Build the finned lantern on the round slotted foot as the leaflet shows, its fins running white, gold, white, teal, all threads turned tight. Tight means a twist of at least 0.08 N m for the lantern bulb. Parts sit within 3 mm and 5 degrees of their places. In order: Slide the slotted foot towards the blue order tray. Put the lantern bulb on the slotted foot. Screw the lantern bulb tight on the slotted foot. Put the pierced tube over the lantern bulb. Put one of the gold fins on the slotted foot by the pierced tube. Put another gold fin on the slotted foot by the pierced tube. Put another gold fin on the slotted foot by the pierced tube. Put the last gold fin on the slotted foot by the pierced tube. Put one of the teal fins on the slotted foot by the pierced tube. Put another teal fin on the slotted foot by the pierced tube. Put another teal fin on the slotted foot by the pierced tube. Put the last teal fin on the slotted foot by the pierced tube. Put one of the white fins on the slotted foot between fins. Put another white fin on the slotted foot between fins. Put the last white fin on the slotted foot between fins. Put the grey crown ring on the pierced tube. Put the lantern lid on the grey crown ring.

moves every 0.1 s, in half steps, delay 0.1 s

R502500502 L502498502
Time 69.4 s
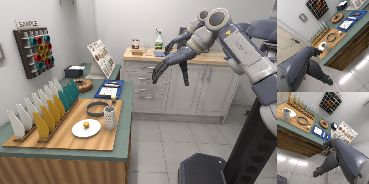C527 R557548472500600500402500522096t515488623i521606624m504606625r487607622l472604602e618539417 L533553385500600500598500478096t515512623i521394624m504394625r487393622l472396602e587544319

Rm500498500
Ri498500500m500481499r500489501l500498501
R504498502i496500500m500456485r500458494l502476507
Ri495500500m502445462r502437467l506446496
Rm502459456r503449447l507439468
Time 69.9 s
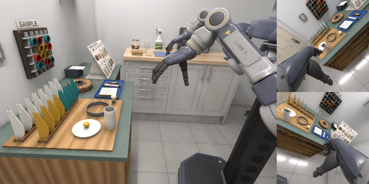C527 R557548472500600500402500522086t515488623i518605624m504572617r487577620l473589608e618539417 L533553385500600500598500478096t515512623i521394624m504394625r487393622l472396602e587544319

Ri498500500m502482469r502477457l505461455
Rl501489465
Rm500499494r500500496l500501484
Rm500500495r500500498l500501494
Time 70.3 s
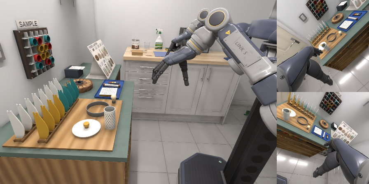C527 R557548472500600500402500522071t515488623i516605624m506543578r490540571l478539563e618539417 L533553385500600500598500478096t515512623i521394624m504394625r487393622l472396602e587544319

Rr500500495l501500497e494506504
Rr500500498e486520509
Rr500500498
Rr500501499
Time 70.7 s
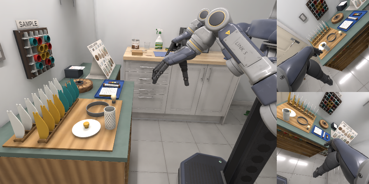C527 R557548472500600500402500522072t515488623i515605624m506544574r490540568l479539560e617542418 L533553385500600500598500478096t515512623i521394624m504394625r487393622l472396602e587544319

hold
hold
B502501502
B507503507
B515505514
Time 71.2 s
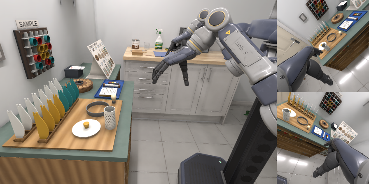C527 R557548471500600500402500521072t515488623i515605624m506544574r490540567l479539560e616542418 L533553384500600500598500478096t515512623i521394624m504394625r487393622l472396602e587544319

B524508521
B531511529
B537514535
B543517540
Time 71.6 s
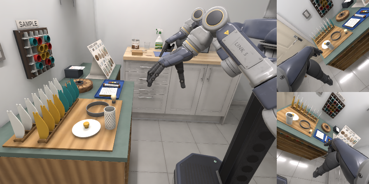C527 R541548462500600500401500514072t515488623i515605624m506544574r490540567l479539560e603542412 L525553374500600500599500486096t515512623i521394624m504394625r487393622l472396602e583544311

B548519545
B552520549
B555521551
B556522553
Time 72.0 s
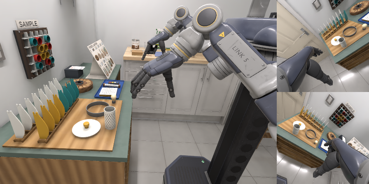C527 R515548441500600500400500500072t515488623i515605624m506544574r490540567l479539560e582542400 L511553351500600500600500500096t515512623i521394624m504394625r487393622l472396602e577544297

B556523553
L506498501 B556522553
B555521551
B552520549
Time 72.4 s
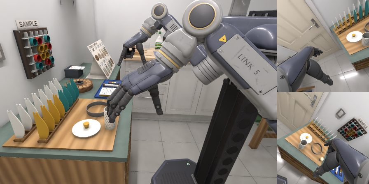C527 R488548412500600500401500483072t515488623i515605624m506544574r490540567l479539560e562542383 L499553323500600500599500517096t515512623i521394624m504394625r487393622l472396602e574544281

B548519545
B543517541
B537514535
B530511529
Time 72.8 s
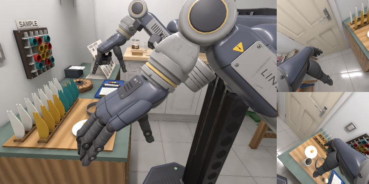C527 R470548386500600501405500470072t515488623i515605624m506544574r490540567l479539560e548542368 L493554299500600500595500530096t515512623i521394624m504394625r487393622l472396602e573544268

B523509522
B516506515
B508503507
hold
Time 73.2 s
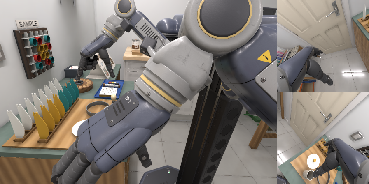C527 R464548373500600501407500464072t515488623i515605624m506544574r490540567l479539560e543542361 L492554288500600500593500536096t515512623i521394624m504394625r487393622l472396602e573544263

hold
hold
hold
hold
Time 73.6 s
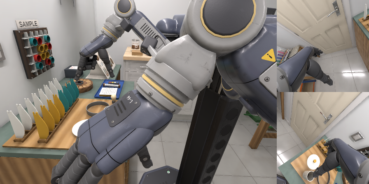C527 R464548374500600500407500464072t515488623i515605624m506544574r490540567l479539560e543542362 L492553288500600500593500536096t515512623i521394624m504394625r487393622l472396602e573544263

hold
hold
hold
R502498504
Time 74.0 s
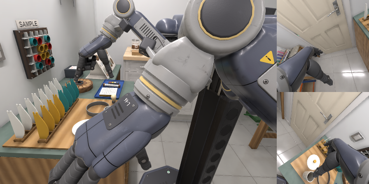C527 R464548373500600500407500464072t515488623i515605624m506544574r490540567l479539560e543542362 L492553288500600500593500536096t515512623i521394624m504394625r487393622l472396602e573544263

R501488503e500490500 L501488503e500490500
R501474503e500474500 L501472503e500474500
R501460503e498462499 L501458503e498462499
R502450504e495456497 L502450504e497456498
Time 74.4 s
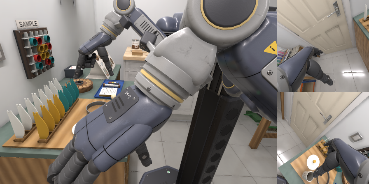C527 R464544373500600500407500464072t515488623i515605624m506544574r490540567l479539560e543536361 L492549288500600500593500536096t515512623i521394624m504394625r487393622l472396602e573539263

R502456504e497460498 L502456504e496462500
R501464503e498466499 L501464503e499468502
R501464503e500466500 L501464503e502466501
R501462503e500462500 L501460503e502462501
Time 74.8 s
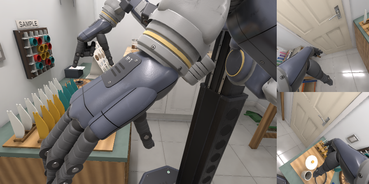C527 R464534373500600500407500464072t515488623i515605624m506544574r490540567l479539560e542528361 L492540288500600500593500536096t515512623i521394624m504394625r487393622l472396602e572530263

R501462503e500460500 L501460503e502460501
R501468503e502466501 L502466504e503466502
R502482504e503480502 L502480504e503480502
R502494504 L501494503
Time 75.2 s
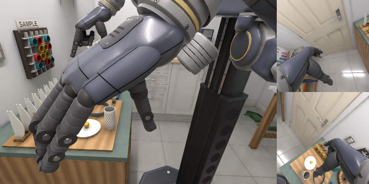C527 R464527373500600500407500464072t515488623i515605624m506544574r490540567l479539560e543521361 L492533288500600500593500536096t515512623i521394624m504394625r487393622l472396602e573524263

hold
hold
hold
R500500507500502500500t500501500i500499500 L507496504
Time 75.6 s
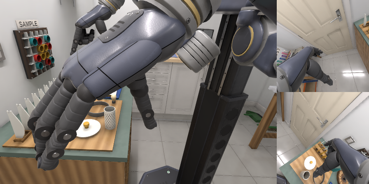C527 R464527373500600500407500464072t515488623i515605624m506544574r490540567l479539560e543521362 L492532288500600500593500536096t515512623i521394624m504394625r487393622l472396602e573523263

R496516527500512500500t500509501i500491501 L530498504
R490536550500522500500 L558498504e551510509
R487552566500530500500t500508501i500491501 L575498502e581500512
R482558578500534500500i500497501 L577498503e585502517
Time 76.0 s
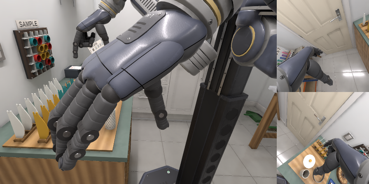C527 R462532380500600500403500475059t515496624i516597625m506544574r490540567l479539560e542526363 L500532288500600500593500536096t515512623i521394624m504394625r487393622l472396602e584524265

R480562581499536502500t500509501i500490501m500500499r500500499l500500499 L562498504500500500500e563510518
R480562581499538502500t500503500i500498500m501500500 L542498504e542510515
R479564580500538500500t500507501i500493501m500500499 L521500503
R479564580500536500500t500498500i500503500m500500501
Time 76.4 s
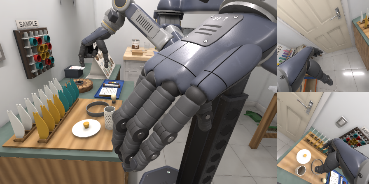C527 R458547398500600500400500504049t515502625i516590626m506544574r490540566l479539559e537537365 L512532288500600500593500536096t515512623i521394624m504394625r487393622l472396602e594526268

R480562581502536501500e481540517
R480562581502538501500t500497499e482534515
R481562579500538500500
R483562580500536500500
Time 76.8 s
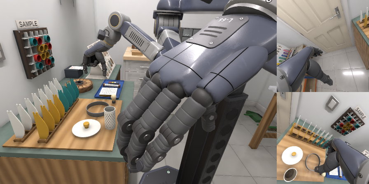C527 R453561415501600500405501532052t515501625i516592626m506544574r490540566l479539559e532545369 L512532288500600500593500536096t515512623i521394624m504394625r487393622l472396602e594526268

R481562579502536501500
R480562581502538501500 L501498503
R480562581500538500500
R481560579499536502500e458516517
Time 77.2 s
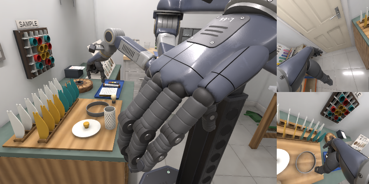C527 R449573431501600500416500554052t515501624i516592626m506544575r490540566l479539559e526550372 L512532288500600500593500536096t515512623i521394624m504394625r487393622l472396602e594526268

R480556581501536503500
R480552586502538501500
R479546587500538500500
R478540589500536500500
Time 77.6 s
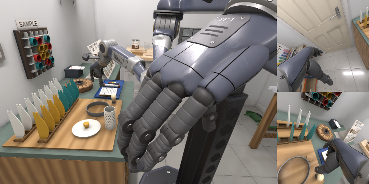C527 R444588451500600500438501578052t515501624i516592626m506544575r490540566l479539559e511554378 L512532288500600500593500536096t515512623i521394624m504394625r487393622l472396602e594526268

R476534593502536501500
R476528597502536501500e420496541
R475524599502536501500e416490548
R476522597502538501500e420490558
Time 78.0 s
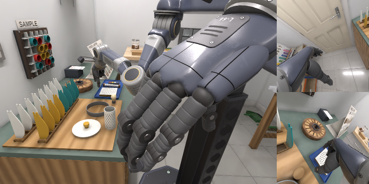C527 R438595472500600500462501593052t515501624i516592626m506544575r490540566l479539559e493554388 L512532288500600500593500536096t515512623i521394624m504394625r487393622l472396602e594526268

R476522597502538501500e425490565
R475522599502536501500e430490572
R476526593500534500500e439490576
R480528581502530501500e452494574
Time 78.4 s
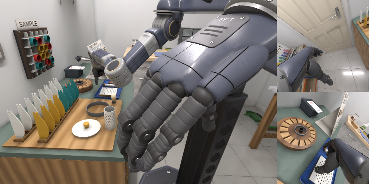C527 R433601493501600500490501599052t515501624i516592626m506544575r490540566l479539559e478551404 L512532288500600500593500536096t515512623i521394624m504394625r487393622l472396602e594526268

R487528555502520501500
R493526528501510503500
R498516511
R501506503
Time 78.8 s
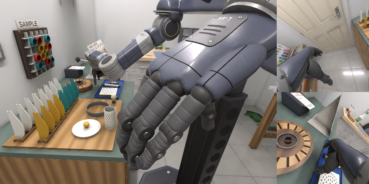C527 R430607503500600499503501600052t515501624i516592626m506544575r490540566l479539559e474552412 L512532288500600500593500536096t515512623i521394624m504394625r487393622l472396602e594526268

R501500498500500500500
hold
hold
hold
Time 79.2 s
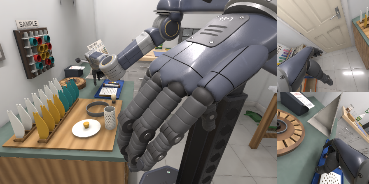C527 R430608504500600500503500600052t515501624i516592626m506544575r490540566l479539559e474552412 L512532288500600500593500536096t515512623i521394624m504394625r487393622l472396602e594526268

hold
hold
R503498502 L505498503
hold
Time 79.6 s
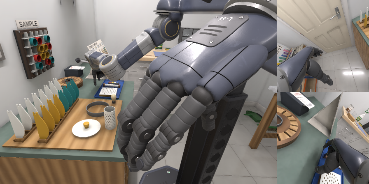C527 R430608503500600500503500600052t515501624i516592626m506544575r490540566l479539559e474552412 L512532288500600500593500536096t515512623i521394624m504394625r487393622l472396602e594526268

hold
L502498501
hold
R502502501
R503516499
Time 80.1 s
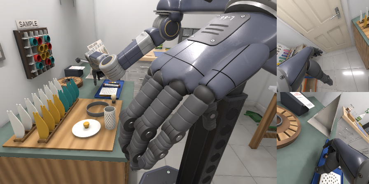C527 R430607504500600500503500600052t515501624i516592626m506544575r490540566l479539559e474552412 L513532288500600500593500536096t515512623i521394624m504394625r487393622l472396602e594526268

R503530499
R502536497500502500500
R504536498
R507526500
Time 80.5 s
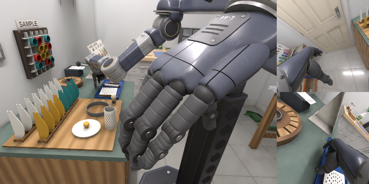C527 R431615503500600500504500600052t515501624i516592626m506544575r490540566l479539559e476555413 L513532288500600500593500536096t515512623i521394624m504394625r487393622l472396602e594526268

R513514501
R517506498
R519500499
R521498500
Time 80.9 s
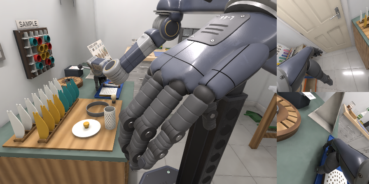C527 R433617503500600500504500600052t516501624i516592626m506544575r490540566l479539559e478557413 L513532288500600500593500536096t515512623i521394624m504394625r487393622l472396602e594526268

R522500501501500498500i499501499e505500491
R522500501t499500500
R522498501
R524500502
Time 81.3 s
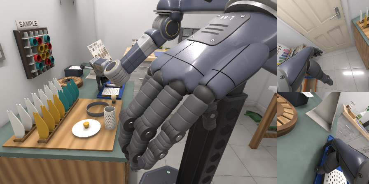C527 R438617503501600500504500600052t515501624i515593625m506544575r490540566l479539559e480558410 L513532288500600500593500536096t515512623i521394624m504394625r487393622l472396602e595526268

R521500500
R519500499
R518500501t499500500
hold
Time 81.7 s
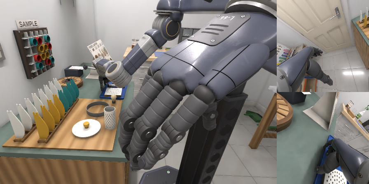C527 R442617503500600500504500600052t515501624i515593625m506544575r490540566l479539559e481558409 L513532288500600500593500536096t515512623i521394624m504394625r487393622l472396602e595526268

R506498501
hold
R502500501
hold
hold
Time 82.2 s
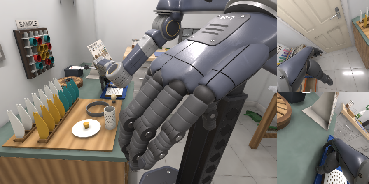C527 R443617503501600500504500600052t515501624i515593625m506544575r490540566l479539559e482559409 L513532288500600500593500536096t515512623i521394624m504394625r487393622l472396602e594526268

R487474502
R471450502500498504500
R450444506500490512500e471470502
R432450509499484518500
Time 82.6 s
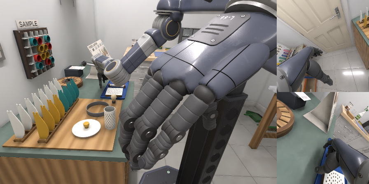C527 R436609503497600500501500600052t515501624i515593625m506544575r490540566l479539559e478555409 L513532288500600500593500536096t515512623i521394624m504394625r487393622l472396602e594526268

R421456512498482524500
R417464514498480527500
R415472515498478527500
R413478514496478527500e474478533
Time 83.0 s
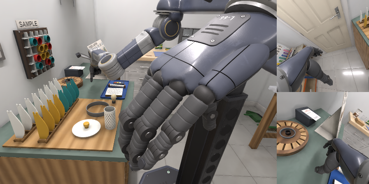C527 R419601505481598497488500599052t514501624i515593625m506544575r490540566l479539559e473551412 L513532288500600500593500536096t515512623i521394624m504394625r487393622l472396602e594526268

R410488515496480527500e474478540
R409494514496480527500
R409500514494480526500
R409502514491480527500
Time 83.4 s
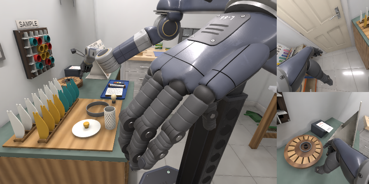C527 R395599508461591488470500595052t514501624i515593625m506544575r490540566l479539559e467546425 L513532288500600500593500536096t515512623i521394624m504394625r487393622l472396602e595526268

R416504513490482524500
R427506513492484521500
R451512508494488515500
R476518502498494508500
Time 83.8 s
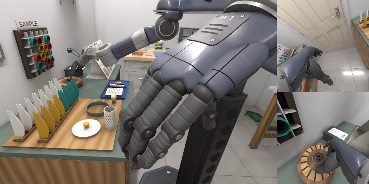C527 R380600511451584478459500591052t514501624i515593625m506544575r490540566l479539559e465544437 L513532288500600500593500536096t515512623i521394624m504394625r487393622l472396602e595526268

R491514499500498504500
hold
hold
R503500499
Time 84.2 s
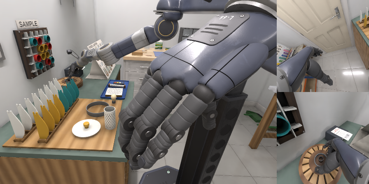C527 R378602511449583477458500591052t514501624i515593625m506544575r490540566l479539559e465544442 L513532288500600500593500536096t515512623i521394624m504394625r487393622l472396602e595526268

hold
hold
R503510499
R503520499
R503524499
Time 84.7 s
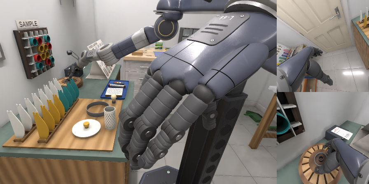C527 R378605510449583477458500591052t514501624i515593625m506544575r490540566l479539559e466545443 L513532288500600500593500536096t515512623i521394624m504394625r487393622l472396602e595526268

R503522499
R501518498
R501512498
R503506499
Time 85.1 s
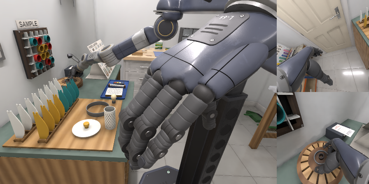C527 R377609510449583476458500591052t514501624i515593625m506544575r490540566l479539559e467546444 L513532288500600500593500536096t515512623i521394624m504394625r487393622l472396602e595526268

hold
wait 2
Rt500505500i500493500
hold
Rt499506500i500493500
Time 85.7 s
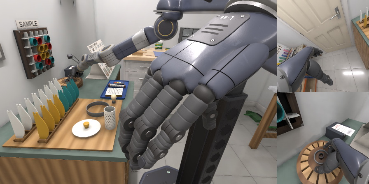C527 R378609510449583476458500591047t516503624i515588625m506544575r490540566l479539559e467546445 L513532288500600500593500536096t515512623i521394624m504394625r487393622l472396602e595526268

Rt499505500i500493500
Rt499505500i500494500
Rt499505500i500494500
Rt499505500i500495500
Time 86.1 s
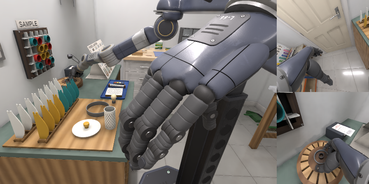C527 R378609510449583476458500591040t516508624i515582625m506544575r490540566l479539559e467546445 L513532288500600500593500536096t515512623i521394624m504394625r487393622l472396602e595526268

Rt499505500i500500501
hold
Rt499505500i500501500
hold
Rt500504500i500501500
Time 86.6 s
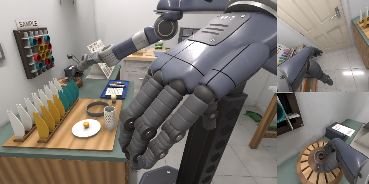C527 R378609510449583477458500591036t515512624i515582626m506544575r490540566l479539559e467546445 L513532288500600500593500536096t515512623i521394624m504394625r487393622l472396602e594526268

Rt500504500
Rt499500500
Rt500508499i501491499m500500499
Rt501517498i502482498m500500497r500500497l500501498
Rt501524496i502476496l501500497
Ri502478496m500500497r500500497l501501497
Rt501525496i502477496m500500497r500500497l501501498
Rm500500497l501500498
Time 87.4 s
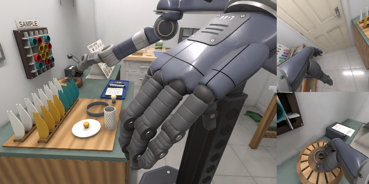C527 R378609510449583476458500591033t516514624i515580625m506544570r490540562l479540555e467546445 L513532288500600500593500536096t515512623i521394624m504394625r487393622l472396602e594526268

Rm500500497r500500497l500500498
hold
Rm500500497r500501497l500500498
hold
R508500498500502500500m500500497r500501498l500501498
R518500492e499504474
